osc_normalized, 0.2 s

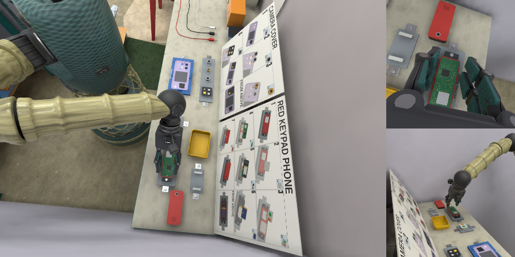R 745 -26 76, 44 -41 -80, -69 -72 -1, 46. Camera 864 -76 738, -24 29 -93, 62 78 8

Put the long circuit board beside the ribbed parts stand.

[-0.031, 0.013, -0.034, 0.000, 0.000, 0.000, 0.17]
